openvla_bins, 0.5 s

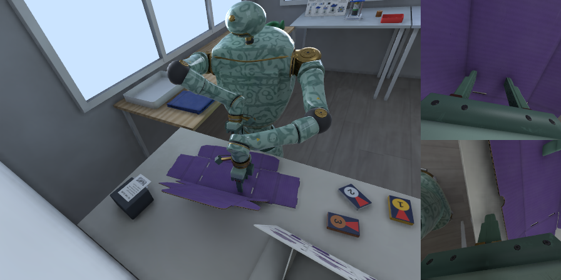R 115 24 1033, -1 94 34, -41 31 -86, 0. L 133 175 866, 16 75 65, 41 -65 65, 59. Base. Camera 1508, -15 -74 -65

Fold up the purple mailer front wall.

123 135 124 124 127 130 0 128 128 128 128 128 128 138 128 128 128
